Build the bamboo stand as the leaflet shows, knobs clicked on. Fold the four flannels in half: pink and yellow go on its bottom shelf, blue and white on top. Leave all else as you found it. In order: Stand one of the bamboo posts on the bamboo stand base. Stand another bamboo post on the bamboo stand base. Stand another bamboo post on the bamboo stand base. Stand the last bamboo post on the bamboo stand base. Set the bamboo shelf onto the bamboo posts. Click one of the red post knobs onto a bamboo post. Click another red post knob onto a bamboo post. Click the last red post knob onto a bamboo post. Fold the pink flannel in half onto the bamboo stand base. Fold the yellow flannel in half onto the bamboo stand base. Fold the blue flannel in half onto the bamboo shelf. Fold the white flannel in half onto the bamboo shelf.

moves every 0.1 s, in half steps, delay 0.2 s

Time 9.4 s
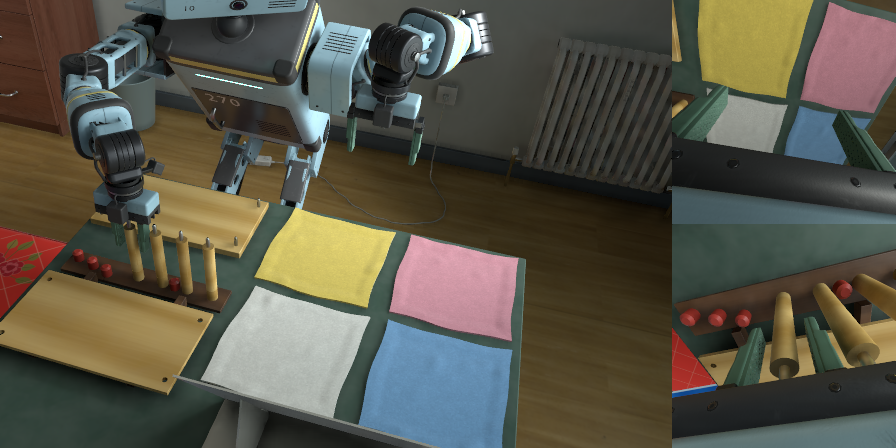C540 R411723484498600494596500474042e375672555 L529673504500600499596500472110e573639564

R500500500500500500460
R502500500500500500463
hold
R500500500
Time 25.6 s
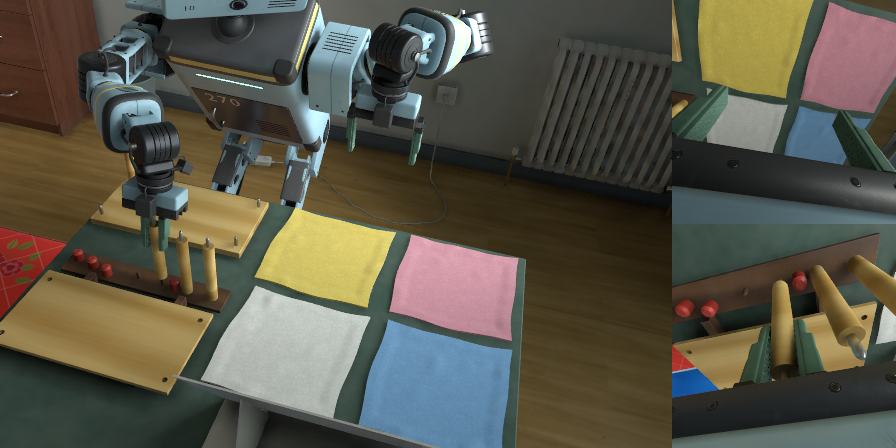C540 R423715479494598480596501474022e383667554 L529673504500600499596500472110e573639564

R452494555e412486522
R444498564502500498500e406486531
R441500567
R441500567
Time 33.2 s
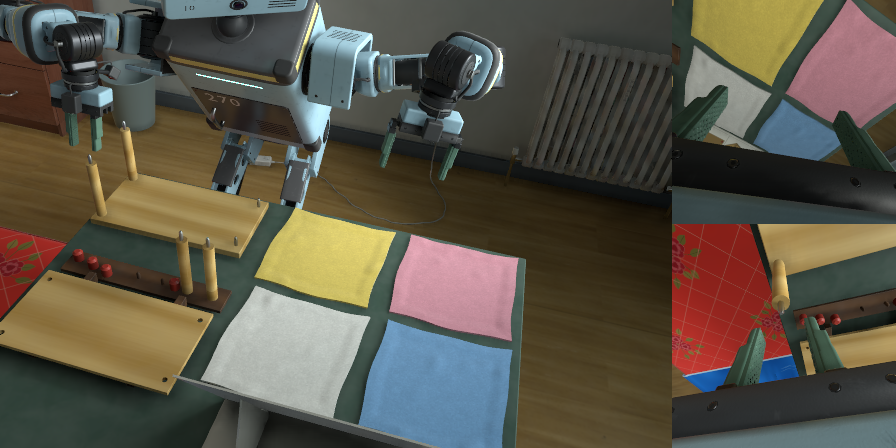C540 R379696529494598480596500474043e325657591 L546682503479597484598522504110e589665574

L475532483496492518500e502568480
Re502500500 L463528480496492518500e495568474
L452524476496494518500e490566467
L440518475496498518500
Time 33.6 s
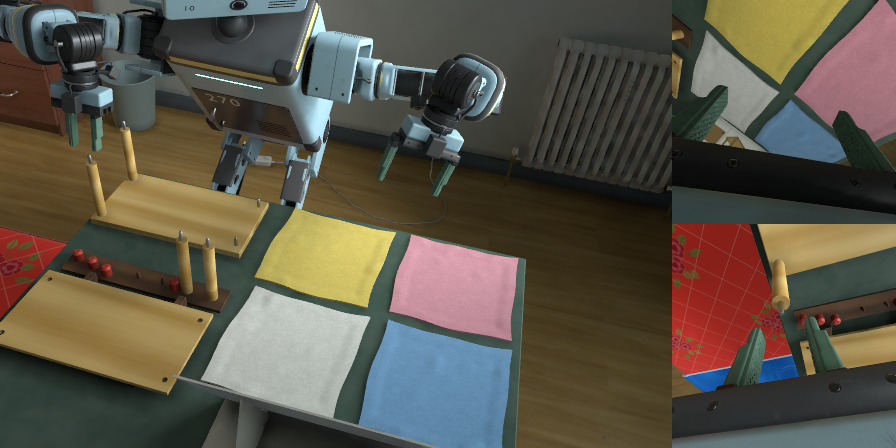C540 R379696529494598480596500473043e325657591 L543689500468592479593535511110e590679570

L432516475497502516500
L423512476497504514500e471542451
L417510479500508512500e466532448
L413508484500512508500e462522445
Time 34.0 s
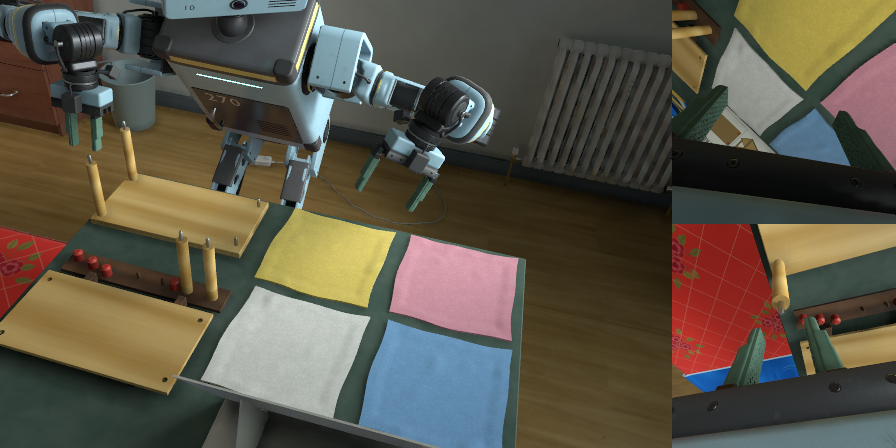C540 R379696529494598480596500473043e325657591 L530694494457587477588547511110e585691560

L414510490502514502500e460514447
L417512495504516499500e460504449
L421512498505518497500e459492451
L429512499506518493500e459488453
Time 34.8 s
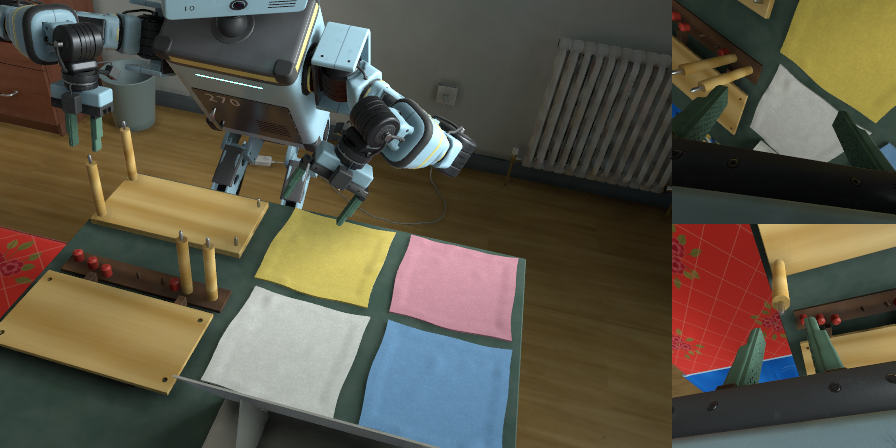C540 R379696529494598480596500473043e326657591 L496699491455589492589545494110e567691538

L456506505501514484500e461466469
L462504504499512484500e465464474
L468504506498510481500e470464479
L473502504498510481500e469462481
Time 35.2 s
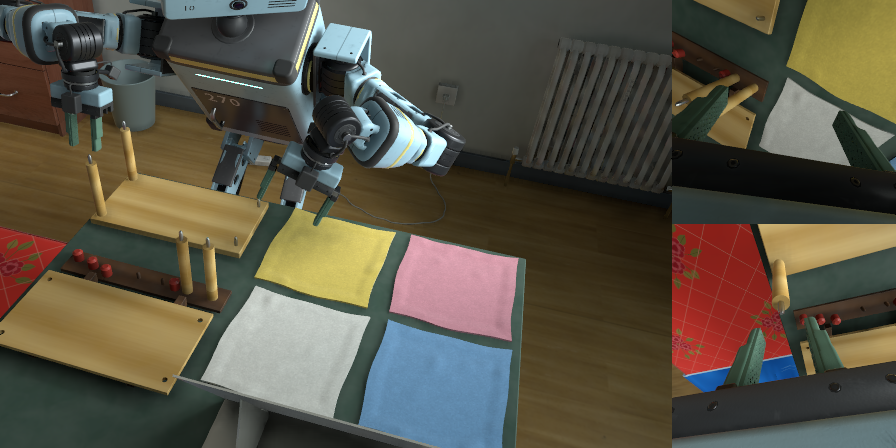C540 R379696529494598480596500473043e326657591 L485700492465594498593535484110e559683531

L477500503497508483500e469462483
L482500500497506483500e474462488
L486500499497506483500e475462491
L490498500495504485500e479464492
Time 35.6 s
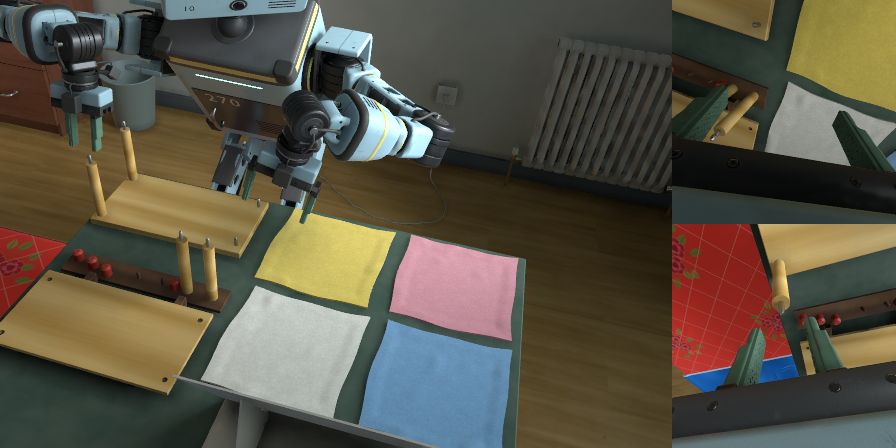C540 R379696529494598480596500473043e326657591 L479701493478598499595521477110e552675527

L494498499495502485500e480470496
L496496499497502487500e480470496
L498496498496502489500
L498496498496502489500e490480500
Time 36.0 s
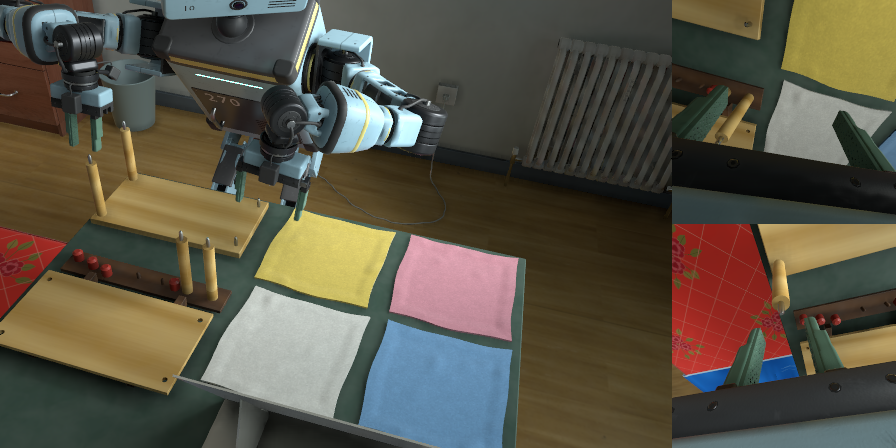C540 R379696529494598480596500473043e326657591 L477700492491600497596508474110e548668526

L500500498498500491500
L498496498497500493500e492484500
Le494484501
hold
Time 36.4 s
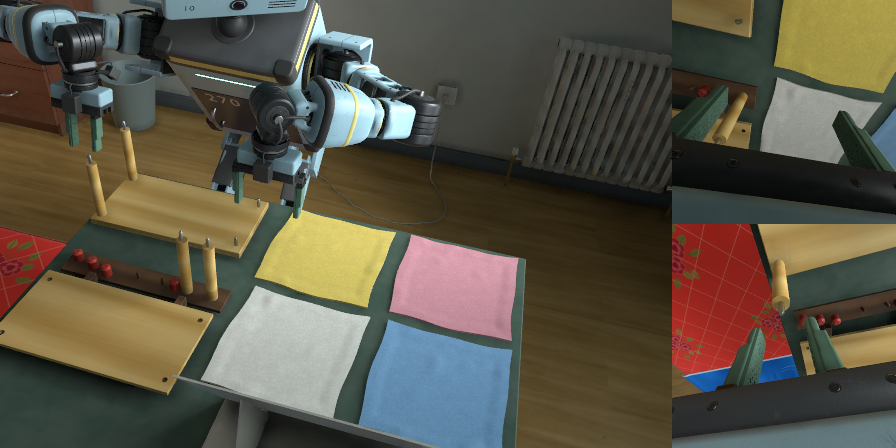C540 R379696529494598480596500473043e325657591 L477700492497600495596502474110e545664526

L502500500500500498500
L502502500
hold
hold
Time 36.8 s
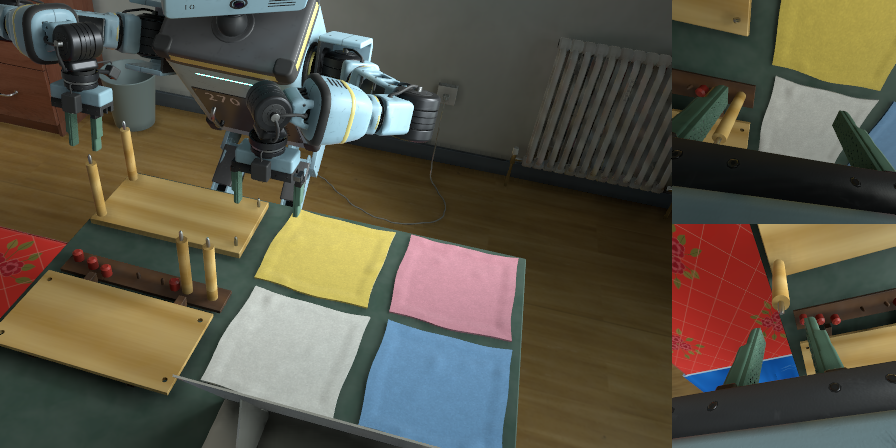C540 R379696529494598480596500473043e325657591 L477700492499600494596500473110e545663526

L492506498500500502494
L481514494500500502477
L464526488
L450538485500500500476
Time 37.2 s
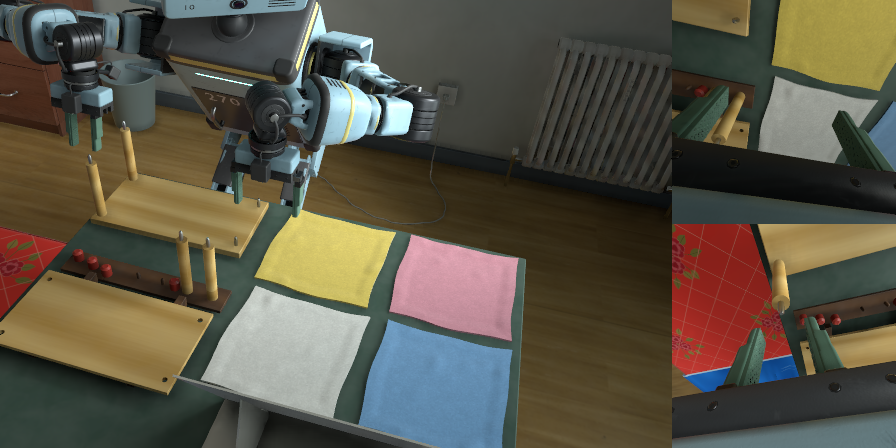C540 R379696529494598480596500473043e325657591 L475701492498600494596500473097e544664525

L441546481
L437548481498502500475
L437544481e442514482
L442540484500500500490e446508487
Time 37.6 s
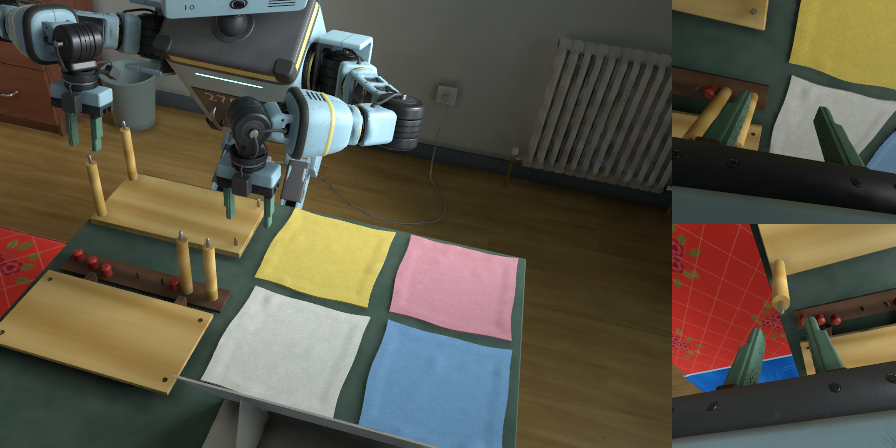C540 R379696529494598480596500473043e325657591 L464709488498600495596500473060e533667521

L459530489
L475518493
L489508496498500502500
hold
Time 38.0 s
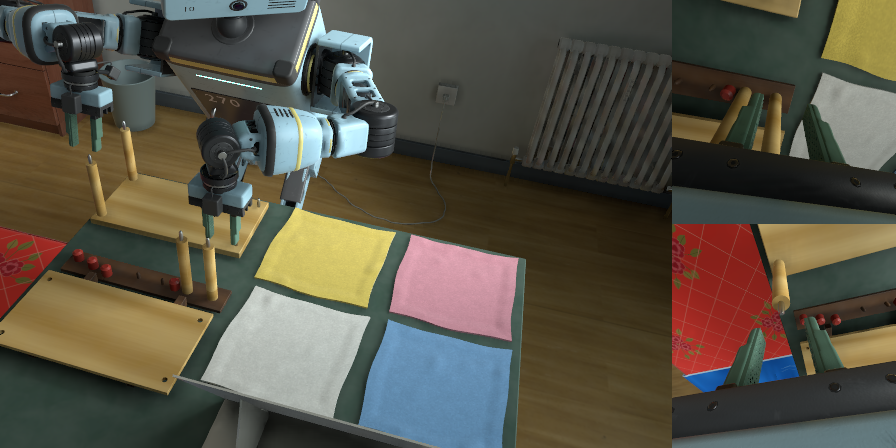C540 R379696529494598480596500473043e326657591 L453717485499600495596500473042e524669519

hold
L499502494
L497504485
L493510474
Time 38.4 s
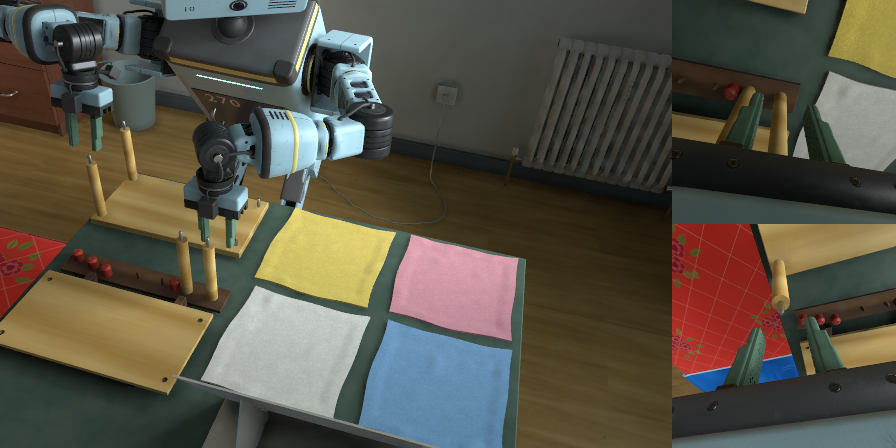C540 R379696529494598480596500473043e326657591 L453718484498600494596500473042e523669519

L491516463502498500500
L491518457
L490516459
L494512468500500502500
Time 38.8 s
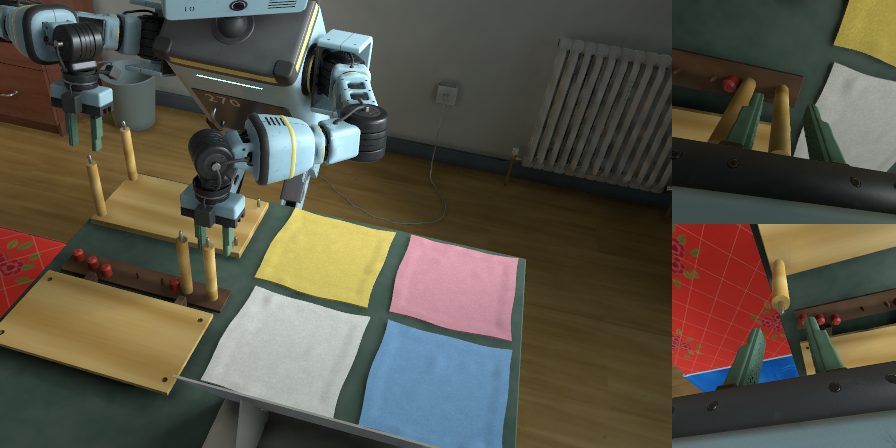C540 R379696529494598480596500473043e326657591 L451720478498600495596501474042e518672518

L496508481
hold
L498500498
L500500500500500500460
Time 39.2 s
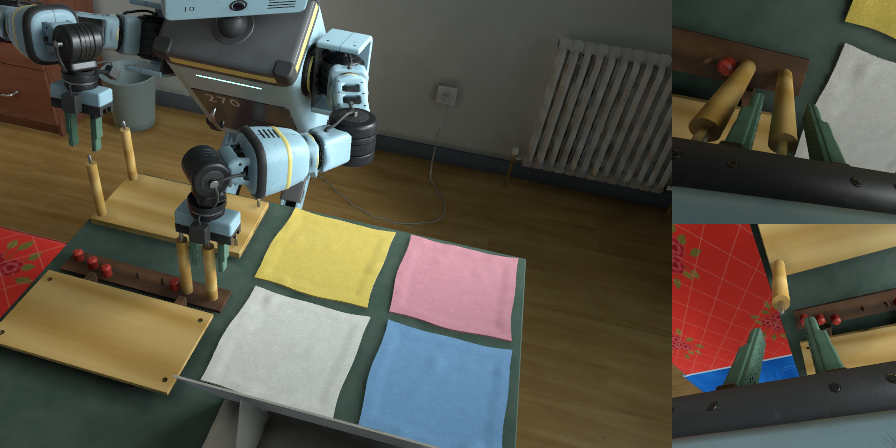C540 R379696529494598480596500473043e326657591 L450722472497600495596502474042e515673517

L500500500500500500460
L500500500500500500463
hold
hold
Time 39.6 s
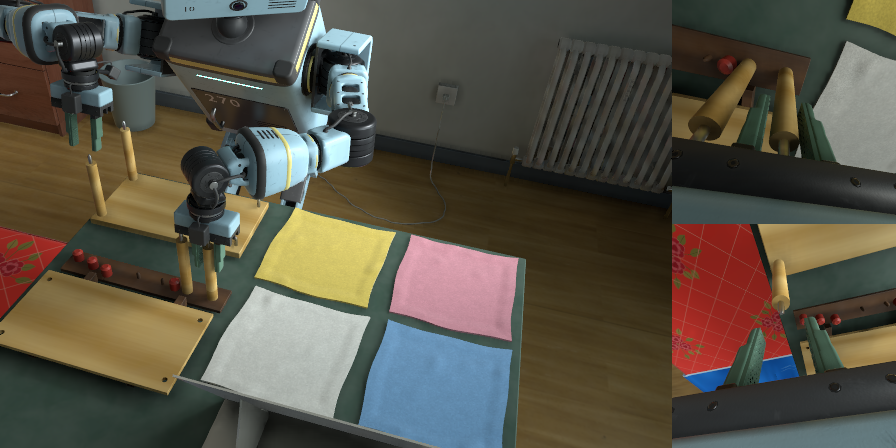C540 R379696529494598480596500473043e326657591 L450722472497600495596502474022e515673517

hold
L500494500
L500486500
L500472500
L500460502
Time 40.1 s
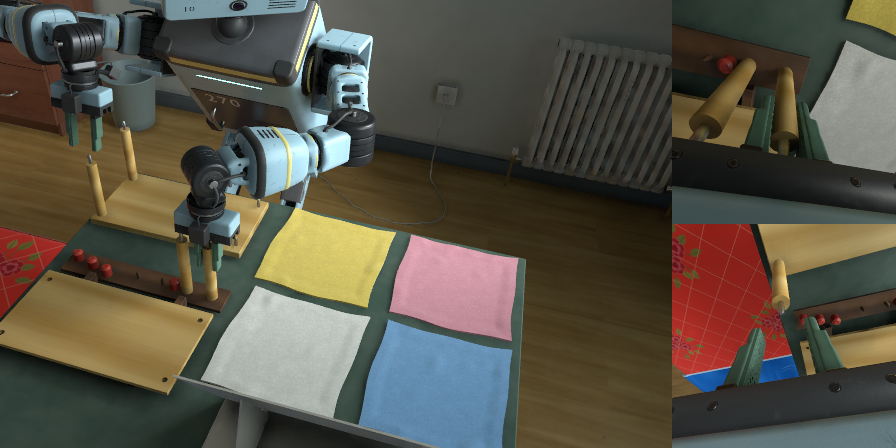C540 R379696529494598480596500473043e325657591 L450721472497600495596502474021e515673517

L501456506e499470504
L503458515e509472506
L511472537
L516486559500498500500
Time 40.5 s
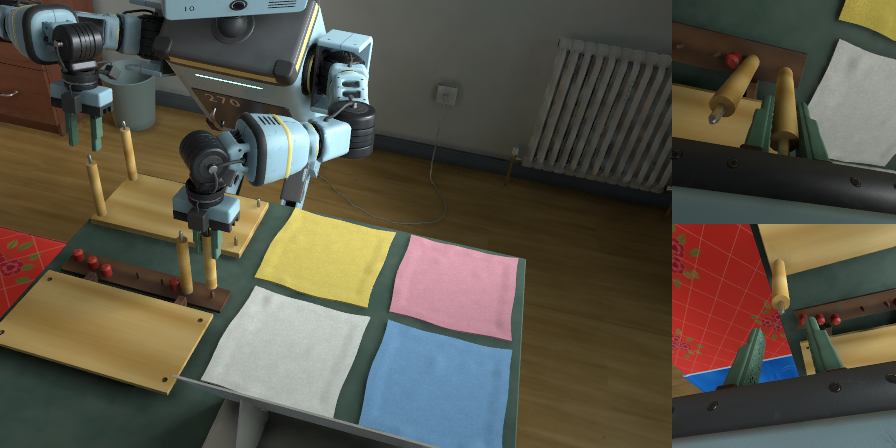C540 R379696529494598480596500473043e326657591 L450712474497600495596502474021e516667518

L521494578
L522500590
Re500500500 L523504595e551494511
L523502595e547490512
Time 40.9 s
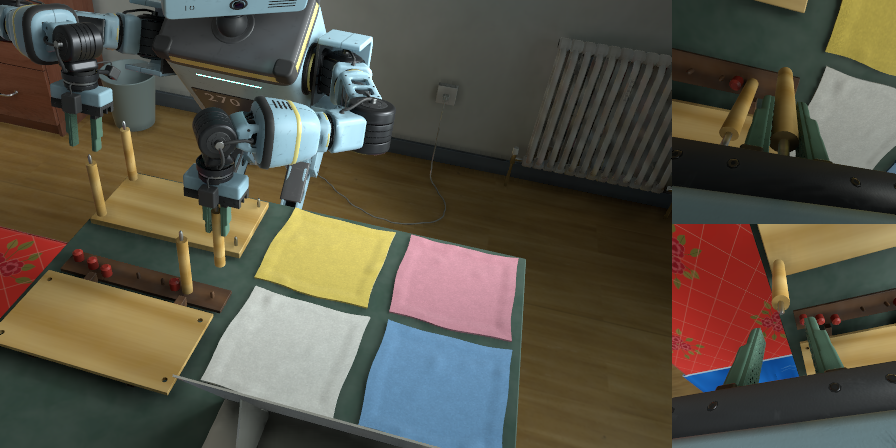C540 R379696529494598480596500473043e325657591 L454710489497600494597501474021e527667520

L524502593
L524504593
L523502595
L523502595502498498500
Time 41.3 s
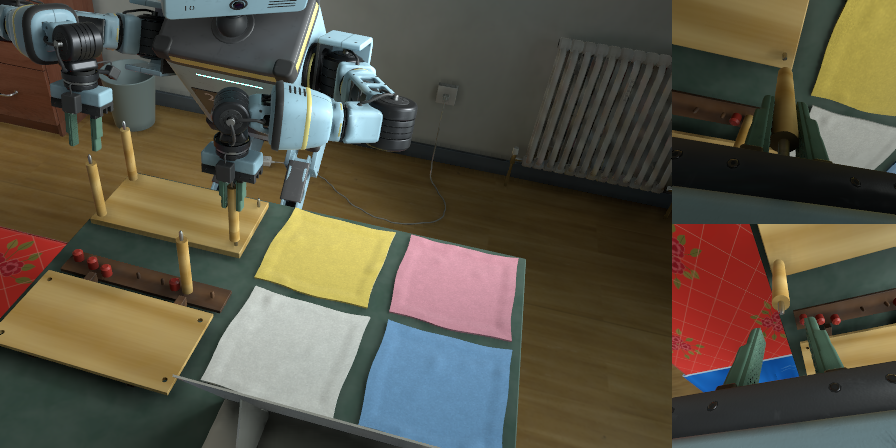C540 R379696529494598480596500473043e325657591 L459711509497600494597501474021e536666522

L523502595e518486510
L522502592
L522502588
L520500582
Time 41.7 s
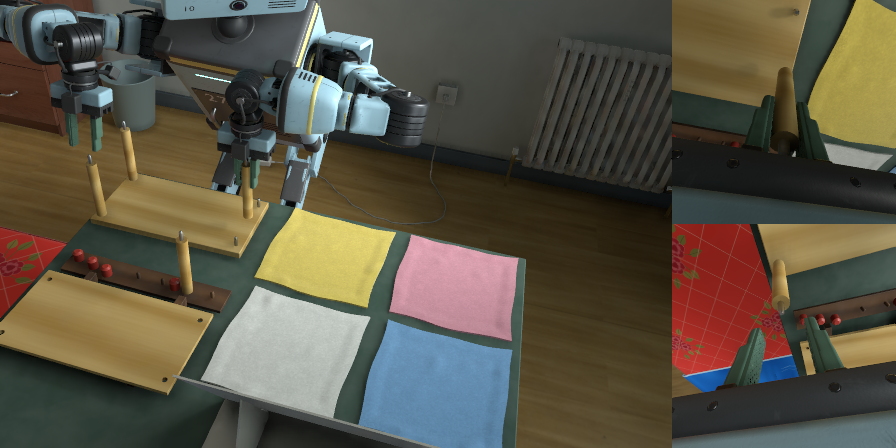C540 R379696529494598480596500473043e325657591 L463712530498600494597501475021e540664524

L514500562
L508502539
L505502517
hold
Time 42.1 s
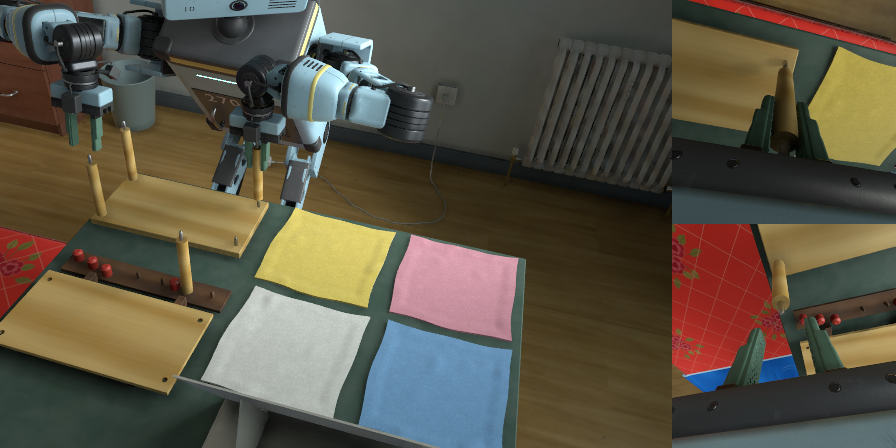C540 R379696529494598480596500473043e326657591 L466712543498600494597501475021e541663525

hold
hold
L498500500
L496502499500498500500
L496506499
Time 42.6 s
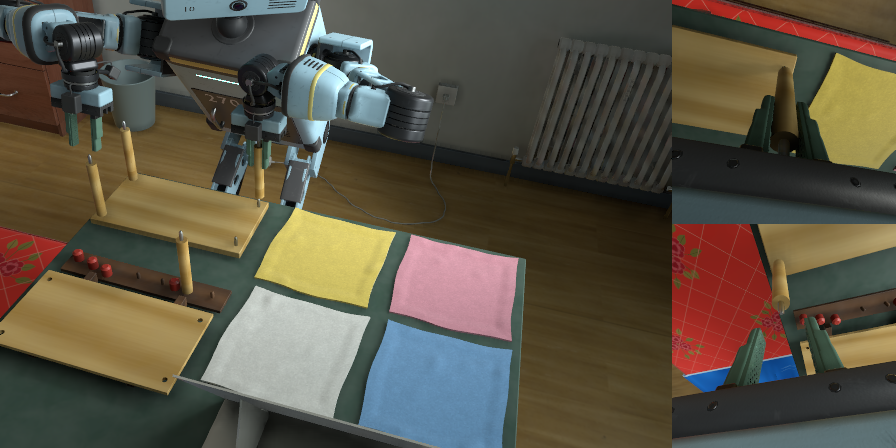C540 R379696529494598480596500473043e326657591 L466712544498600495597501475021e541663525

L498510500
L500510500
L500510500
L500512500
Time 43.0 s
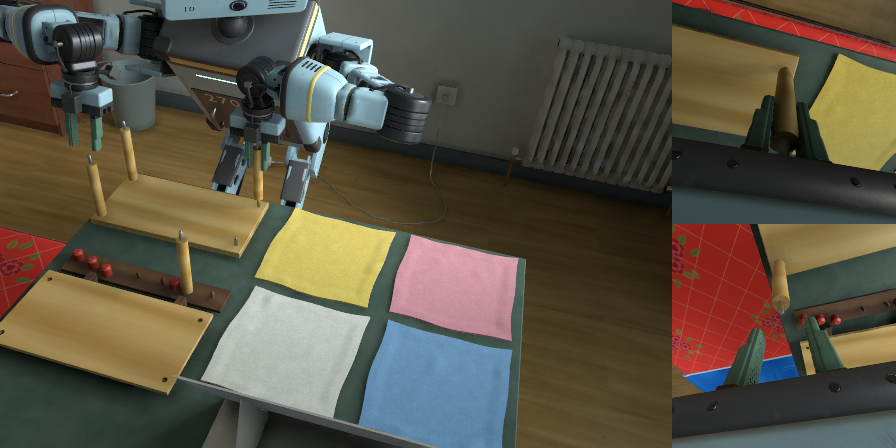C540 R379696529494598480596500473043e326657591 L466714544498600495597501476021e540663524

L500512500
L500510500
L500510500
L500512500
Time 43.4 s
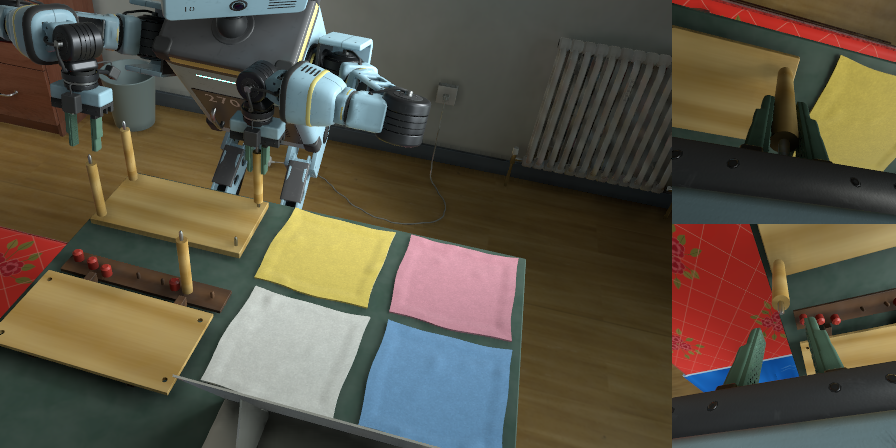C540 R379696529494598480596500473043e326657591 L466716544498600495597501476021e540665524

L500512500
L500510500
L500510502
L500510502e504500499
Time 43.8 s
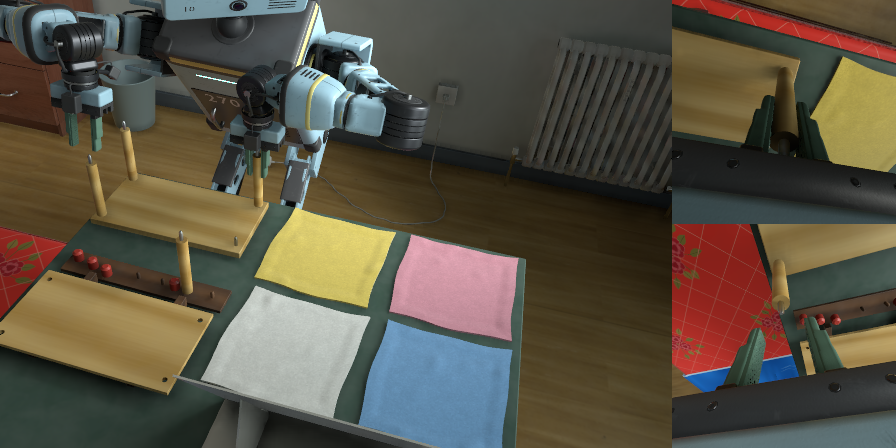C540 R379696529494598480596500473043e326657591 L466719544498600495597501476021e540666523

L500508500502500502500e504500503
L500506500
hold
hold
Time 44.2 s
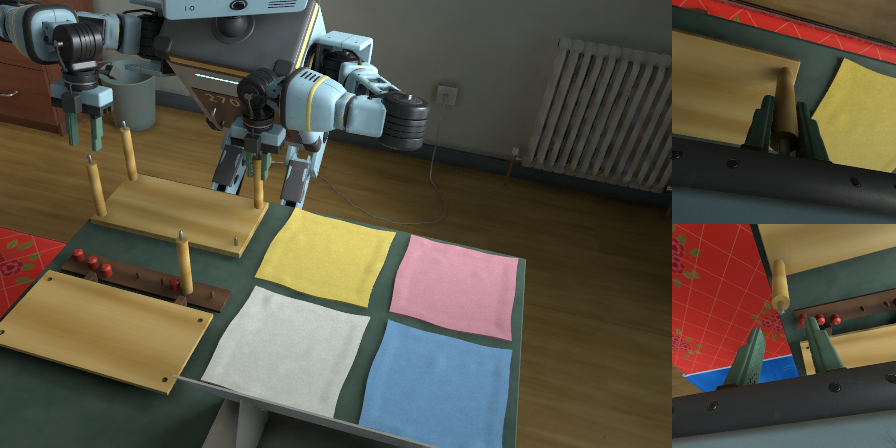C540 R379696529494598480596500473043e326657591 L466720544497600495597501476021e541666524

hold
L500504500
L498502500500500500521
L498500500
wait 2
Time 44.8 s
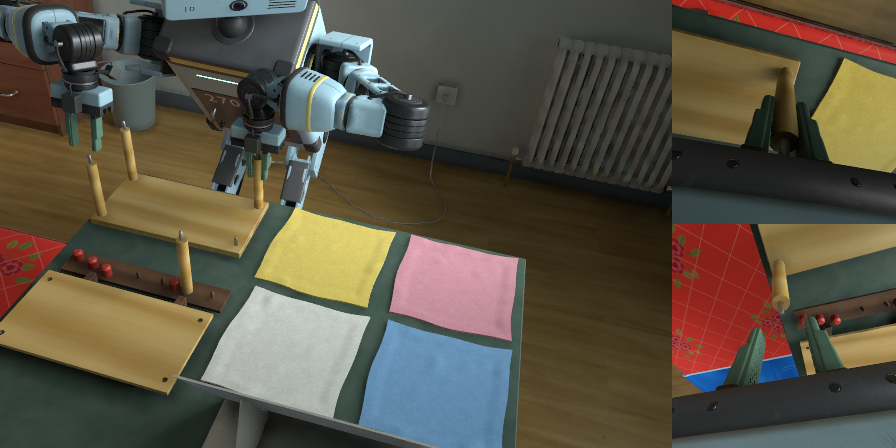C540 R379696529494598480596500473043e325657591 L466720544498600495597501476035e540666523

hold
hold
L500492500
L500482498
L498468489
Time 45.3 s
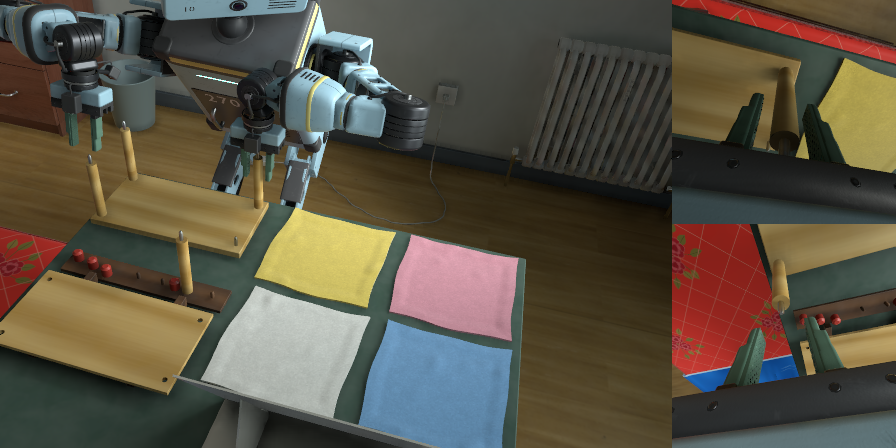C540 R379696529494598480596500473043e325657591 L466720544497600495597501476042e541666524

L493462476
L484468452
L475478432
L467492422e481502492
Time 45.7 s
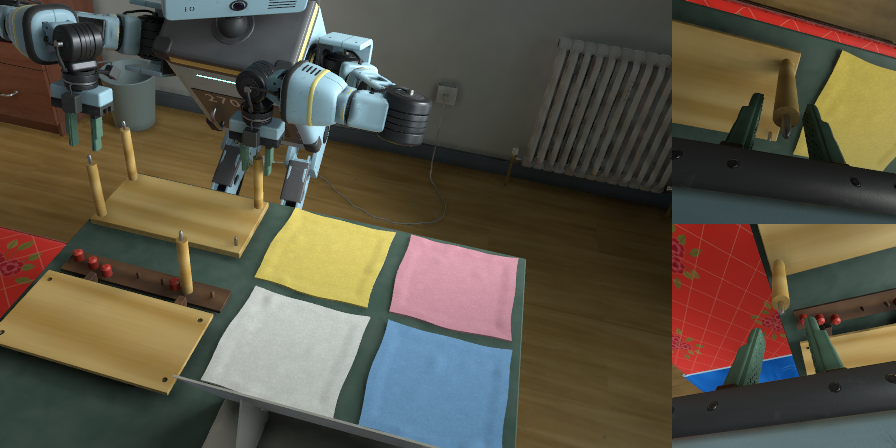C540 R379696529494598480596500473043e326657591 L464712538497600495597502476042e540664524

L462504417e471502490
L458512416
L456516417500502500500
L456518417
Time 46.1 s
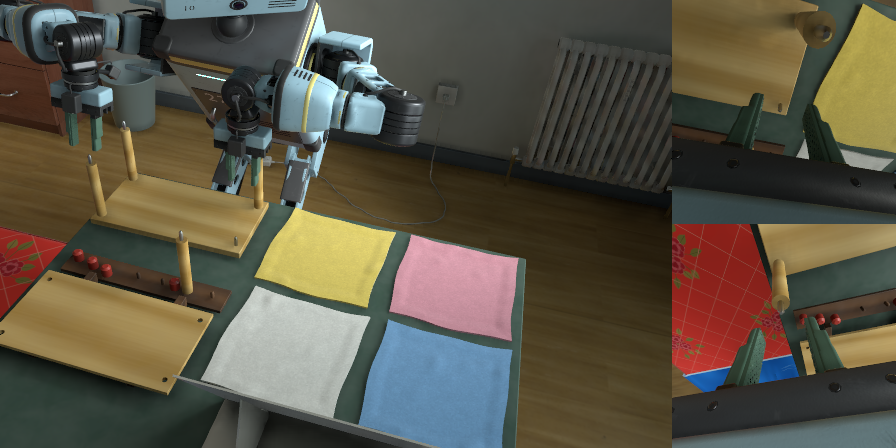C540 R379696529494598480596500473043e326657591 L458711522497600495597502476042e534665522

L456518417
L454516417e449506489
L456516417498502502500
L461516422
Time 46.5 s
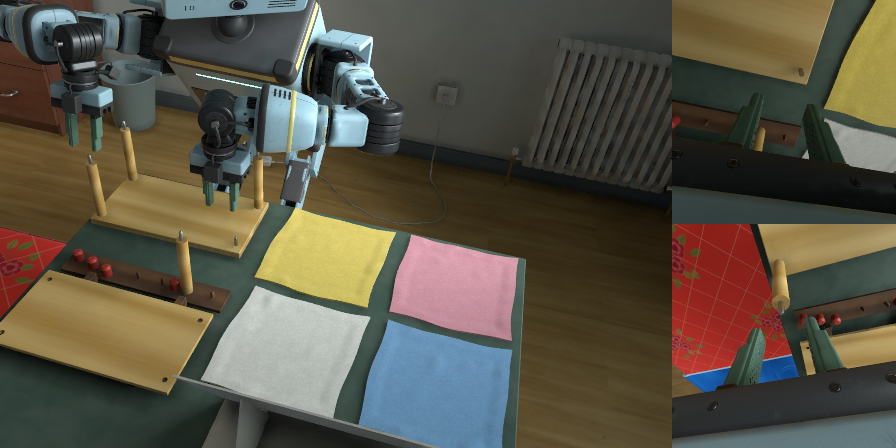C540 R379696529494598480596500473043e326657591 L449715504498600496597501475042e524668519

L466518429
L472516437498500500500
L477518442
L482516449
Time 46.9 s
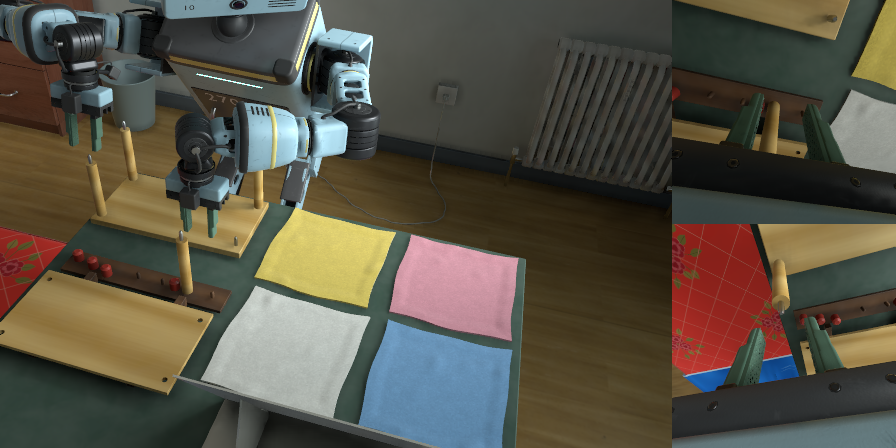C540 R379696529494598480596500473043e326657591 L441719488497600496597502475042e513671518

L487516454
L490512467e475502501
L492506480
L496502489
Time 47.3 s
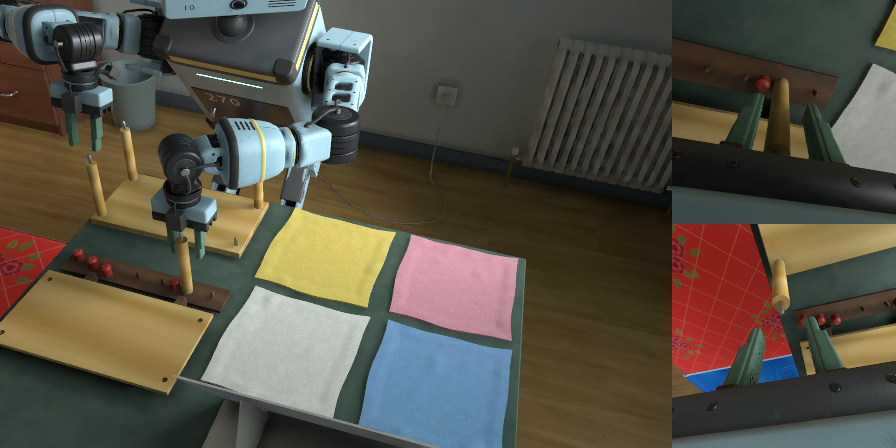C540 R379696529494598480596500473043e326657591 L438722477498600496597501475042e505673518

hold
hold
L500500500498500500460
L500500500498500500460
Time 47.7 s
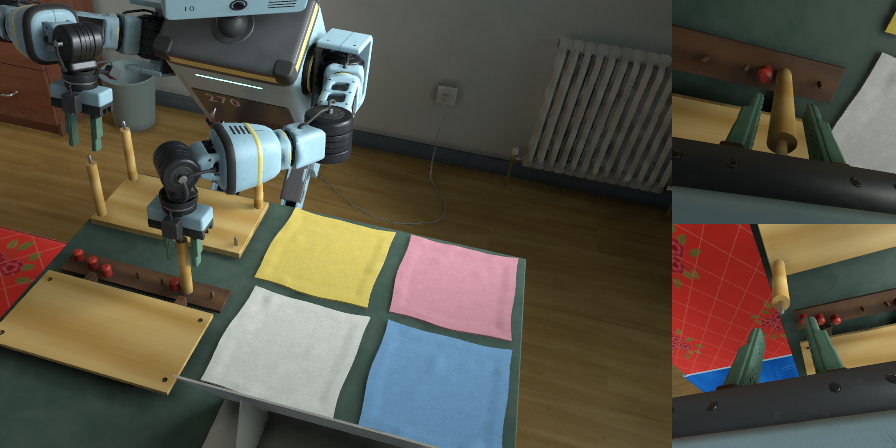C540 R379696529494598480596500473043e326657591 L437723476498600496597501475042e504673518

L500498500500500500460
hold
hold
hold
